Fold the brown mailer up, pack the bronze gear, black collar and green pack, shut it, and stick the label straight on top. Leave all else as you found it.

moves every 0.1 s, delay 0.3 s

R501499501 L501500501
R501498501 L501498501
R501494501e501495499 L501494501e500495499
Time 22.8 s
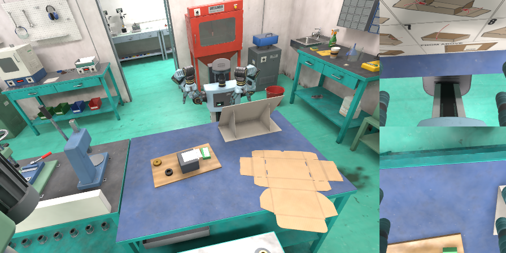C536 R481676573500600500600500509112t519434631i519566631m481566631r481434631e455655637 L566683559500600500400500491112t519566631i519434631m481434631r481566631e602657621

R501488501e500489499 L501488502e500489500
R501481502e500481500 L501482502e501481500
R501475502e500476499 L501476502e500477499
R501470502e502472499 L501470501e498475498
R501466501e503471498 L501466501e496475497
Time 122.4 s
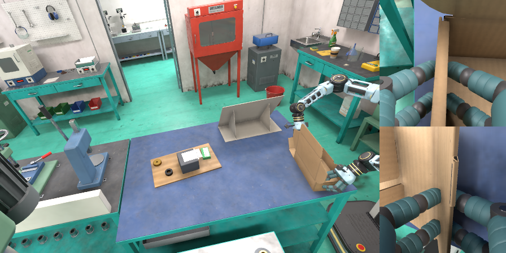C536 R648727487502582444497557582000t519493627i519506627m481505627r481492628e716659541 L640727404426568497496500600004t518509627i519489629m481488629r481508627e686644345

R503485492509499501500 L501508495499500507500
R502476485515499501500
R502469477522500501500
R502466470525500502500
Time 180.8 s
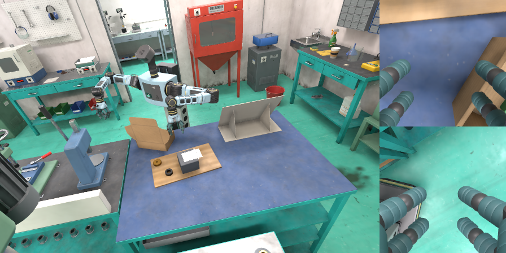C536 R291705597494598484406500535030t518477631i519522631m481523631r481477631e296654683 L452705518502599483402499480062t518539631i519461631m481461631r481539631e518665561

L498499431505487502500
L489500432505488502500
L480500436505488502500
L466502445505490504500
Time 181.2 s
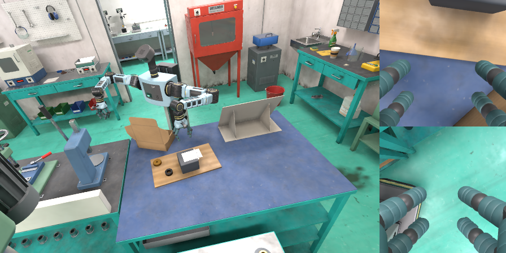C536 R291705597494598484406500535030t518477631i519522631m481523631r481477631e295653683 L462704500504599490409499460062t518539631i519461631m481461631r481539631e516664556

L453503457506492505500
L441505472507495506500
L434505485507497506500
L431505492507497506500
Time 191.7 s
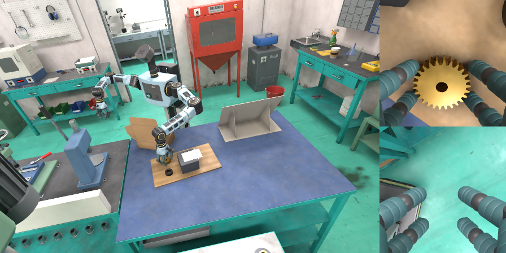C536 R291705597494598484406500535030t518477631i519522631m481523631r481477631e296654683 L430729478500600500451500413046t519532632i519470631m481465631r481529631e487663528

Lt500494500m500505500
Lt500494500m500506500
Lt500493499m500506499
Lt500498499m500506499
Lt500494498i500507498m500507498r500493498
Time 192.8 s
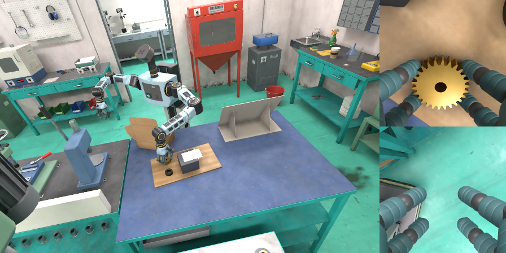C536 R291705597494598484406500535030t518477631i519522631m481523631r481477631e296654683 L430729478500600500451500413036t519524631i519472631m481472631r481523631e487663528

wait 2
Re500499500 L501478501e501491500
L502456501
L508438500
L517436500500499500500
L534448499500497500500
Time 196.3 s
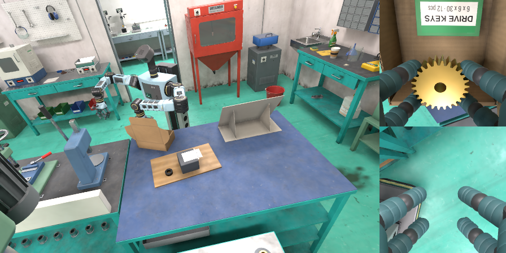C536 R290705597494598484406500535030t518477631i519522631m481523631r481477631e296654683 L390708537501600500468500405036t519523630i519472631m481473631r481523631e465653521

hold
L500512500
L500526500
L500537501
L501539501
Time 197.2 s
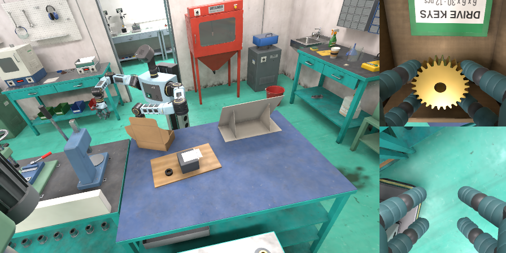C536 R291705597494598484406500535030t518477631i519522631m481523631r481477631e296654683 L389718537500600500469500405036t519523630i519472631m481473631r481523631e464657521

L501511501t500495499i500509498m500509498r500492498
Lt500501500i500499500m500499500r500501500
Lt500503500i500497500m500497500r500503500
L501500500t500505500i500495500m500495500r500505500
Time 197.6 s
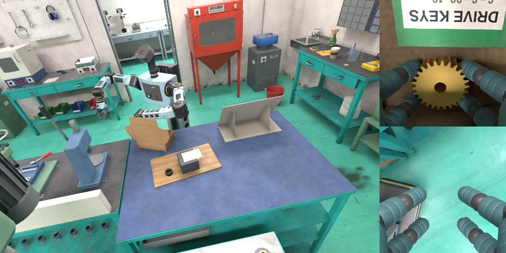C536 R291705597494598484406500535030t518477631i519522631m481523631r481477631e296654683 L390730537500600500469500405036t519524630i519472631m481473631r481523631e463662520

Lt499509500i500493500m500493500r500510500
Li500493500
Li500498500m500498500
Li500502500r500505500
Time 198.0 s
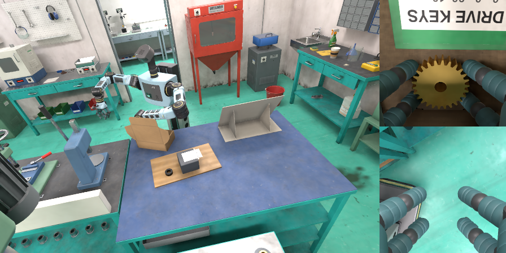C536 R291705597494598484406500535030t518477631i519522631m481523631r481477631e296654683 L390731538500600500469500405043t519527631i519468631m481469631r481526631e463662520

Lt501500500m500501500r500501500
Li500502500
Lr500499500
Lm500501500
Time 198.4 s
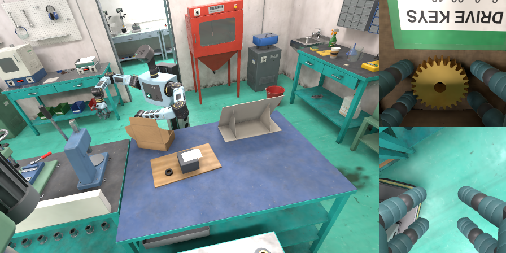C536 R291705597494598484406500535030t518477631i519522631m481523631r481477631e296654683 L390731537500600500469500405053t518534631i519465631m481465631r481535631e463663520

Lt499500500
hold
L501497500
L501493500
L501482500
L501468500e500485501
L504454500e503479502
L508444499500499499500e510476502
L522448496
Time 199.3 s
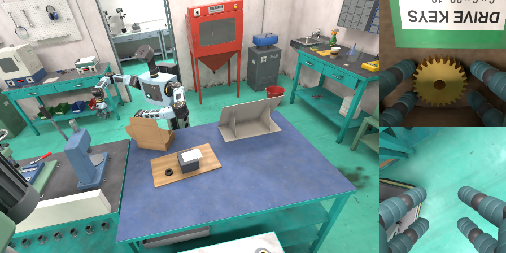C536 R291705597494598484406500535030t518477631i519522631m481523631r481477631e296654683 L390729537500600500469500405053t518534631i519466631m481466631r481535631e463662520

L540462491
L557478487500499500500
L565487484
L568490484
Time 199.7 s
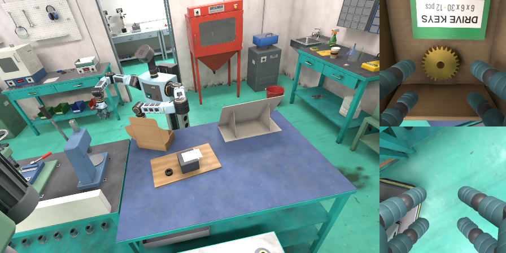C536 R290705597494598484406500535030t518477631i519522631m481523631r481477631e296653683 L392712537500600500469500405052t518534631i519466631m481466631r481535631e467655521

L568491484500499499500
L568491484
L568491484
L568491484500498498500
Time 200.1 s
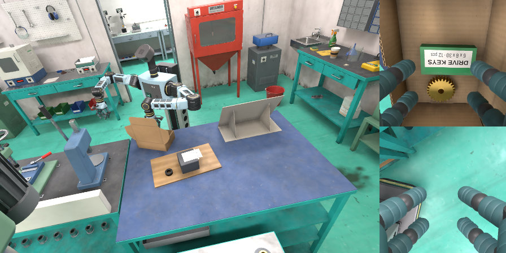C536 R291705597494598484406500535030t518477631i519522631m481523631r481477631e296653683 L411706531499600500470499405052t518534631i519466631m481466631r481535631e488655528

L568492485e538513550
L568492483e530515548
L567492481500499499500e524515544
L560492472500498499500e515510530
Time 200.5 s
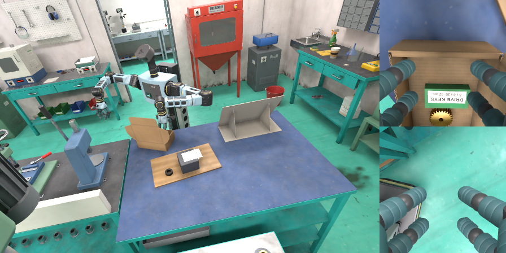C536 R291705597494598484406500535030t518477631i519522631m481523631r481477631e296653683 L433703524499600500471499404052t518534631i519466631m481466631r481535631e507658543

L550493461500497499500e505503511
L534495448500495499500e494497488
L517497439500495499500
L503499434500494499500
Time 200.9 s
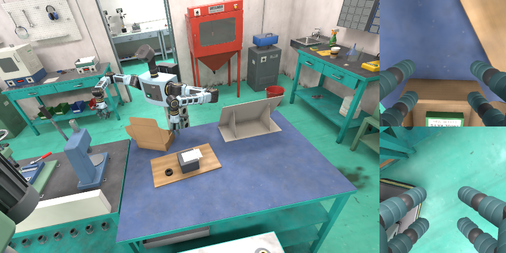C536 R291705597494598484406500535030t518477631i519522631m481523631r481477631e296653683 L454700517499600500473499404052t518534631i519466631m481466631r481535631e517663558

L495500432499494499500
L489501433498493499500
L484503434498493499500
L476507437498491499500
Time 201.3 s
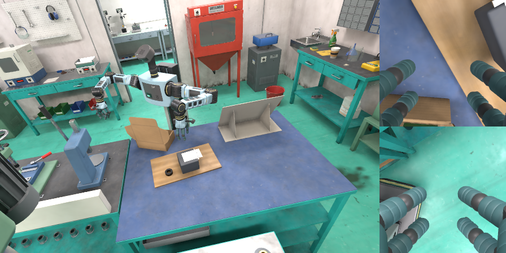C536 R291705597494598484406500535030t518477631i519522631m481523631r481477631e296653683 L462699498499600501478501403052t518534631i519466631m481466631r481535631e513661552

L469511441498488499500
L462514445498485499500e444492461
L458516449498484499500
L459515455498485499500
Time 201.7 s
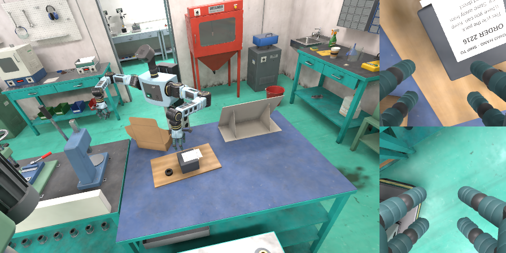C536 R291705597494598484406500535030t518477631i519522631m481523631r481477631e296653683 L456700476500600502486502401052t518534631i519466631m481466631r481535631e500658537

L465513464497488499500
L475510476497491500500
L486506487498495500500
hold
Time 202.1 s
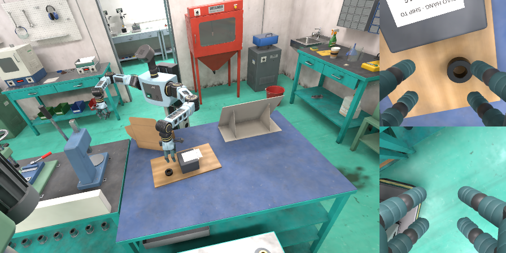C536 R291705597494598484406500535030t518477631i519522631m481523631r481477631e296653683 L443705458500600502503502400052t518534631i519466631m481466631r481535631e480655525

hold
hold
hold
L500513502
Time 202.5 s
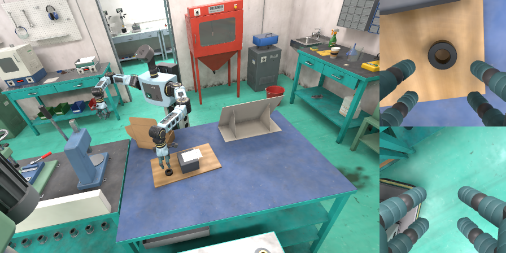C536 R291705597494598484406500535030t518477631i519522631m481523631r481477631e296654683 L436707452500600501510501401052t518534631i519466631m481466631r481535631e469656521

L500526502499500500500
L500536503
L500539502
L500539502
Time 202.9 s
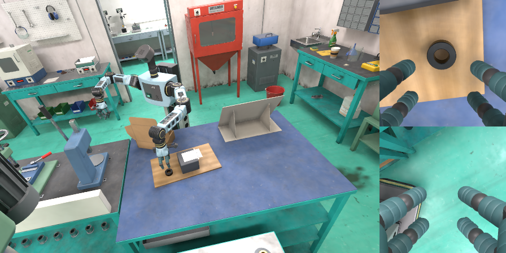C536 R291705597494598484406500535030t518477631i519522631m481523631r481477631e296653683 L436708452500600500510500401052t518534631i519466631m481466631r481535631e469656521

L500538502
L500530501
L501520501
L501510501
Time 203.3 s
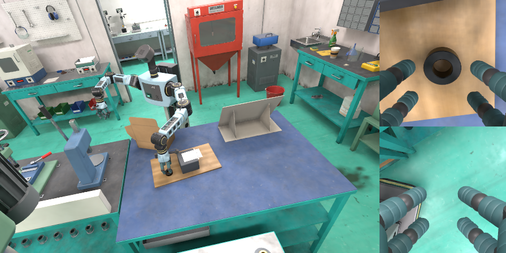C536 R291705597494598484406500535030t518477631i519522631m481523631r481477631e296653683 L436721452500600500510500401052t518534631i519466631m481466631r481535631e469661521

hold
hold
Lt500495500i500505500m500505500r500495500
hold
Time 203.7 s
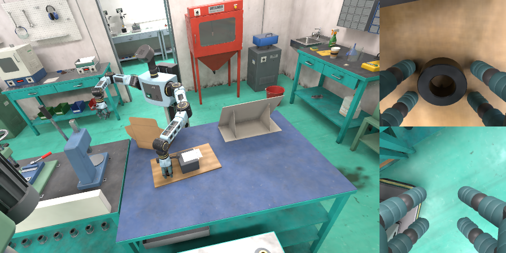C536 R291705597494598484406500535030t518477631i519522631m481523631r481477631e296653683 L436729452500600500510500401052t518534631i519466631m481466631r481535631e469664521

hold
Lt500495500i500505500m500505500r500495500
Lt500495500r500495500
Li500505500m500505500r500495500
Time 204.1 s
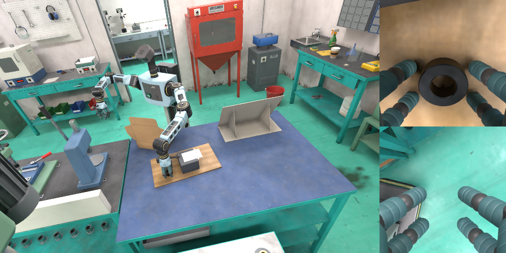C536 R291705597494598484406500535030t518477631i519522631m481523631r481477631e296653683 L436729453500600500511500401048t518531631i519468631m481467631r481533631e468665521

Lt501500500i500505500m500499500r500495500
Lm500499500r500495500
Lt500501500i500505500r500495500
Li500501500r500495500
Lt500492498i500512497m500512498r500488497
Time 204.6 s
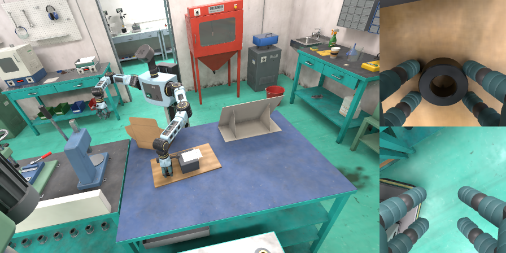C536 R291705597494598484406500535030t518477631i519522631m481523631r481477631e296653683 L436729453500600500511500401041t519527631i519470631m481469631r481528631e468665521

Lt500484496i500524493m500525494r500476492
Lt500478493i500534487m500533488r500467486
Lm500525490r500474489
Lr500476489
L501500500499501500500t499485494
Li500528488
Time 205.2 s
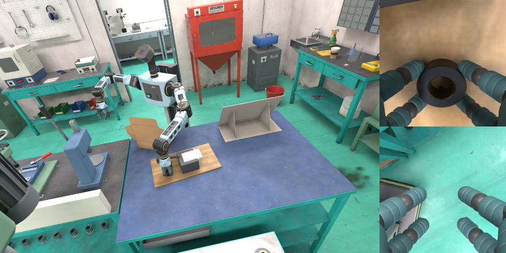C536 R291705597494598484406500535030t518477631i519522631m481523631r481477631e296653683 L436730453500600500511500401030t519521630i519475630m481478630r481519629e469665521

Li500529488
hold
hold
L501479500
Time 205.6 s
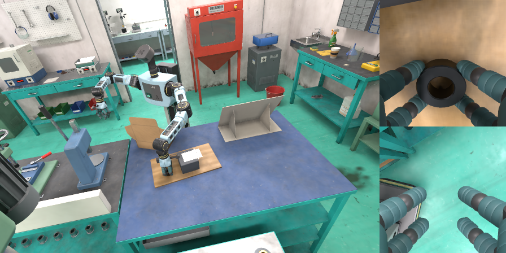C536 R291705597494598484406500535030t518477631i519522631m481523631r481477631e296653683 L436730453500600499510499400029t519520629i519476630m481479630r481519629e469665521

L501457501
L504439507
L510437517500501500500
L519449531500505500500
L528464543501508500500
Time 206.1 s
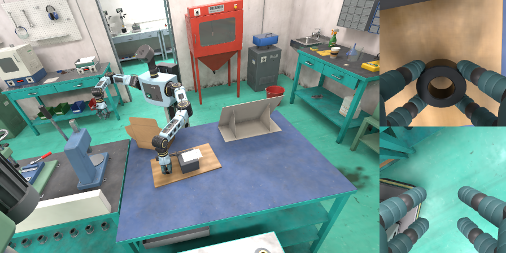C536 R291705597494598484406500535030t518477631i519522631m481523631r481477631e296653683 L436722452500600499510499400028t519521629i519476630m481479630r481519629e470663521

L534479552501510500500
L535487557501510500500
L532492561501510500500
L528495563502509500500
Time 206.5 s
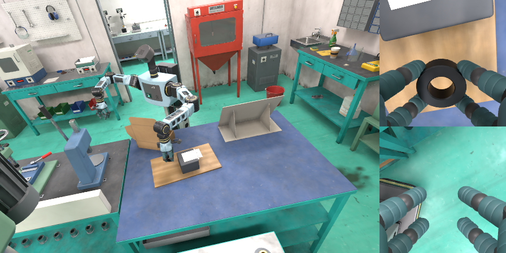C536 R291705597494598484406500535030t518477631i519522631m481523631r481477631e296654683 L442706462500600498504498400028t519521629i519476630m481479630r481519629e482657525

L525497565502508500500
L522499566502507500500
L520499567502507500500e533509547
Re499502499 L516500567502507500500e528511547
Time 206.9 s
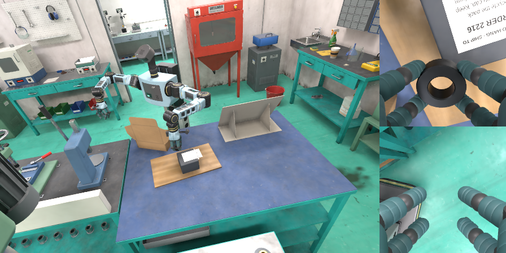C536 R291705597494598484406500535030t518477631i519522631m481523631r481477631e296653683 L453704481500600498493498400028t519521629i519476630m481479630r481519629e502658538

L503501565502507500500r500477490e521510539
L487502562502508500500e513507527
L467504550502508500500e502502504
L452505538501507500500
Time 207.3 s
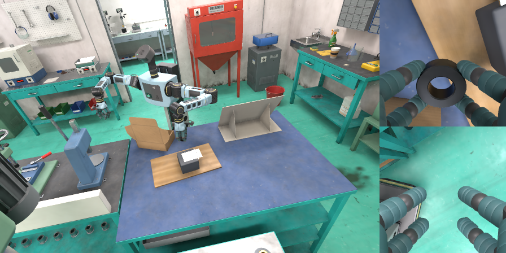C536 R291705597494598484406500535030t518477631i519522631m481523631r481477631e296654683 L460704502500600498485498401028t519520629i519476630m481479630r481519629e514661553

L441506526501506500500
L437507521501506500500
L435507518501506500500
L436506517501505500500
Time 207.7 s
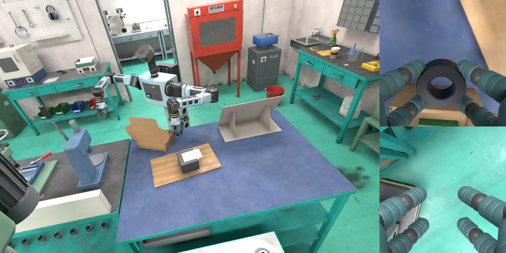C536 R291705597494598484406500535030t518477631i519522631m481523631r481477631e295654682 L450705518500600498477498403028t519521629i519476630m481479630r481519629e517663558

L445505515501504501500
L457503513501503501500
L474502508
L488500505
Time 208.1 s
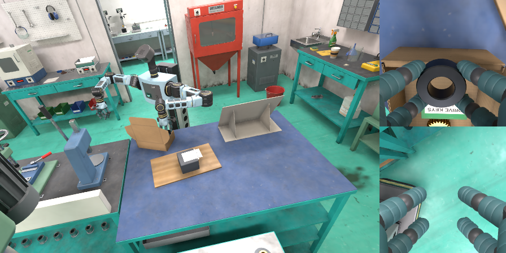C536 R291705597494598484406500535030t518477631i519522631m481523631r481477631e295654683 L429708525501600499471499404028t519521629i519476630m481479630r481519629e505659542

L497500502500501501500
hold
hold
L500499501
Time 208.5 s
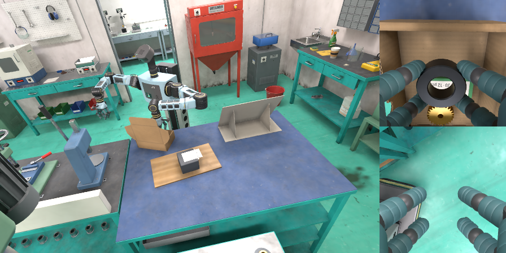C536 R291705597494598484406500535030t518477631i519522631m481523631r481477631e295654683 L420709527501600499469500405028t519521629i519476630m481479630r481519629e496658533

L500506501
L501519501
L501531500
L502538500
L501539500e499506498
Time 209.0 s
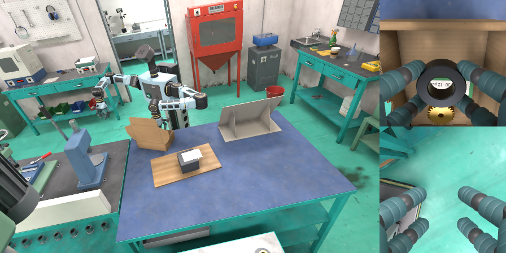C536 R291705597494598484406500535030t518477631i519522631m481523631r481477631e295654683 L420709527500600499469500405028t519521629i519476630m481479630r481519629e496658533

L501540501e498506498
L501534501i501529487m501524489r501478490e497503497
L501526501e498503498
L501516501t500492498i501516495m501513496r501488496e498503499
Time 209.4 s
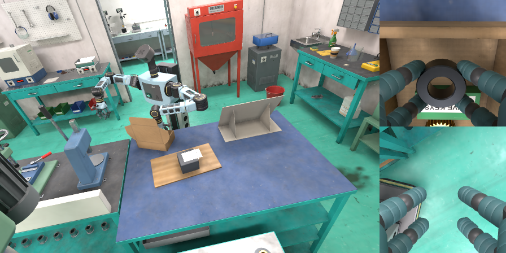C536 R291705597494598484406500535030t518477631i519522631m481523631r481477631e295654683 L420721527501600500469500405028t519521629i519476630m481479630r481519629e496661533

Lt500499500i500499500m500499500r500499500
L501502501t500502500i500498500m500498500r500502500
Lt500504500i500496500m500495500r500504500
Li500497500r500503500
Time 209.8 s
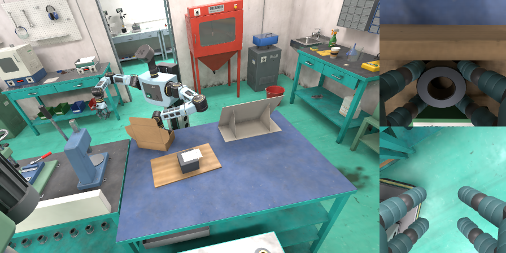C536 R291705597494598484406500535030t518477631i519522631m481523631r481477631e295654683 L420731527501600500468500405029t519521629i519476630m481479629r481519629e495662533

hold
Li500497501r500502500
Lm500498501
Li500497501m500498501r500502500
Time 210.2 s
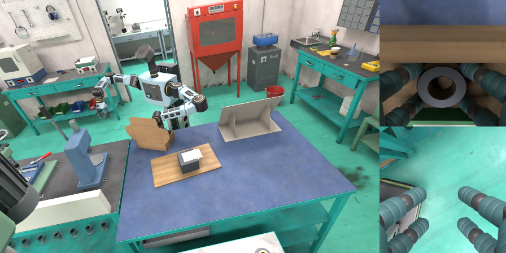C536 R291705597494598484406500535030t518477631i519522631m481523631r481477631e295654683 L420731527500600499468500405035t519524630i519473630m481476629r481522629e495662533

Lt499501500i500496501
Lm500497501
hold
Li500496501r500499500
Lt501500500
L501501501i500495501
L501497501m500497501
L501490501
L501475501
L501461501t499502502m500499501r500504502
L501453501i500504501r500505502
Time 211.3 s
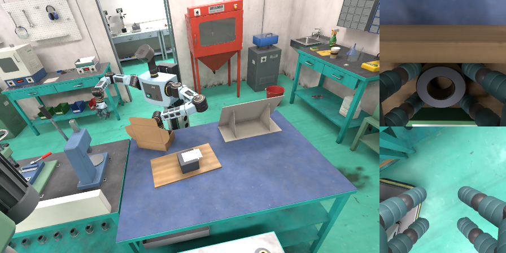C536 R291705597494598484406500535030t518477631i519522631m481523631r481477631e295654683 L420731527500600500468500405038t519526630i519471630m481474630r481523629e495662533

L499453503t499502501i500504500
L494458509i500504500
L487464516m500501500r500501500
L484474519
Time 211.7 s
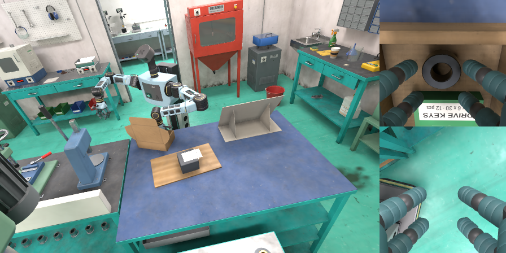C536 R291705597494598484406500535030t518477631i519522631m481523631r481477631e295654683 L420721527500600499469499405043t519527631i519468631m481472631r481526631e497660534

L485483518
L490491513
L496496507
hold
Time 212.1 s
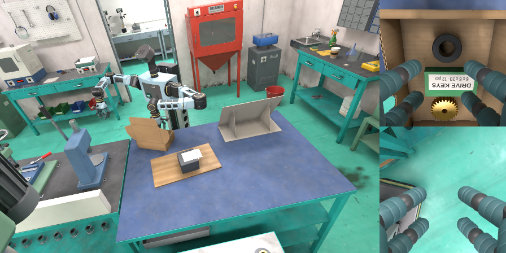C536 R291705597494598484406500535030t518477631i519522631m481523631r481477631e295654683 L417708531500600499469499405040t518528631i519472631m481472631r481528631e494657532

hold
hold
hold
B497502504
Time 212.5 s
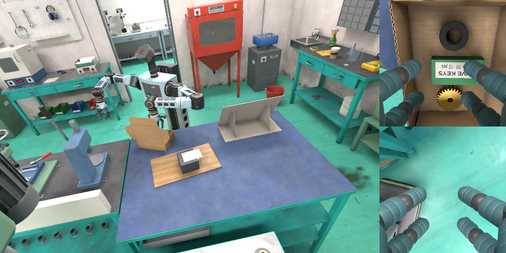C536 R291705597494598484406500535030t518477631i519522631m481523631r481477631e295654683 L415706534500600499469499405040t518528631i519472631m481472631r481528631e491656530

B489507517
B478514536
B468520552
B461524562
B458526565
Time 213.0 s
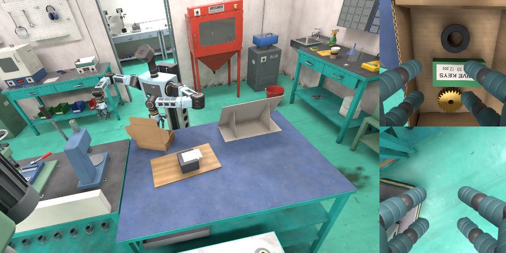C536 R292706595495598484406500533030t518477631i519522631m481523631r481477631e297654681 L417706535501600500470500405040t518528631i519472631m481472631r481528631e495656532

B460524562
B467520552
B478514537
B490507518
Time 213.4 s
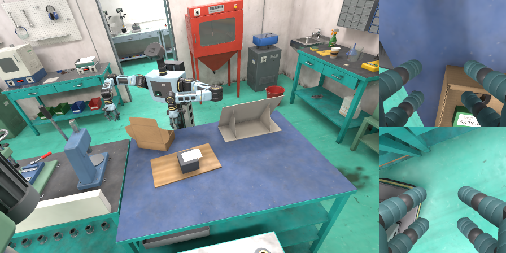C536 R318705583497598483401500517030t518477631i519522631m481523631r481477631e307654668 L452706544500600499486499401040t518528631i519472631m481472631r481528631e527656554

hold
hold
hold
hold
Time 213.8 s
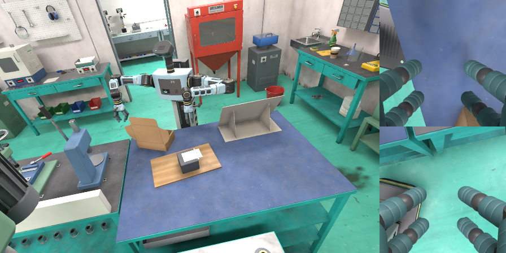C536 R336705578498598482400499506030t518477631i519522631m481523631r481477631e315654660 L473706554500600499498499400040t518528631i519472631m481472631r481528631e546656571

hold
hold
hold
hold
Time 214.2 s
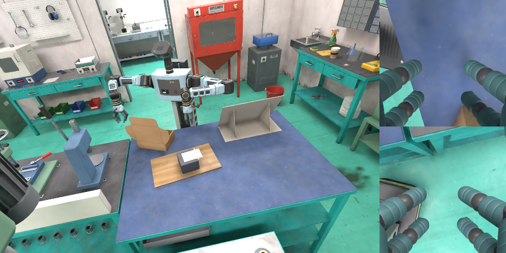C536 R335705577499598483400500506030t518477631i519522631m481523631r481477631e315654660 L472706553501600500497500400040t518528631i519472631m481472631r481528631e546656571

hold
hold
R509487485508512489500t500498500i500503500m500502500r500497500 L494494480502506508500
R516476469515524477500 L487488459504511516500
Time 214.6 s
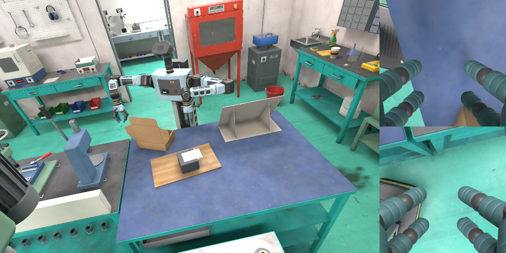C536 R335705577499598483400500506030t518477631i519522631m481523631r481477631e315654660 L472706553501600500497500400040t518528631i519472631m481472631r481528631e546656571

R524466454521534468500 L482484441505516522500
R527463449523537465500r500499500 L481484435505517524500
R528462451523538465500 L481483435505518525500
R527462453523538465500 L480482437503517525500
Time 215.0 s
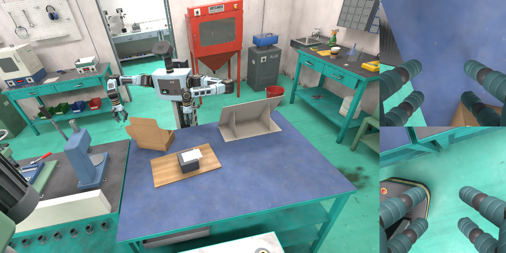C536 R337702574507599489402509517033t518475631i519524631m481524631r481476631e315650654 L470704548494600502492502400040t518528631i519472631m481472631r481528631e545656570

R527463454522538465500 L480482437499516525500
R526464454523538465500 L479482437494513525500
R526465454523538464500 L480483437490511526500e473503481
R526465455523538464500e515509472 L480483437487509526500
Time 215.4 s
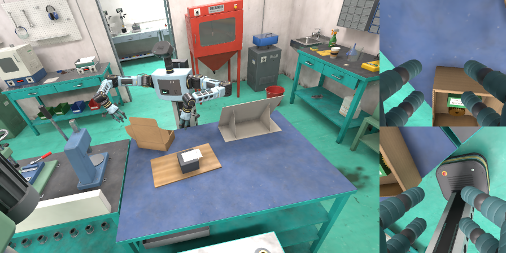C536 R346690557545589502429535561035t518475631i519525631m481525631r481474631e320643632 L462699527469594515471505404040t518528631i519472631m481472631r481528631e540657564

R527465455523539464500 L480483437485508527500
R526465457522538465500 L480483439485507526500
R522470464519533470500 L482486448486506523500
R517477472515526476500 L486489459489504518500
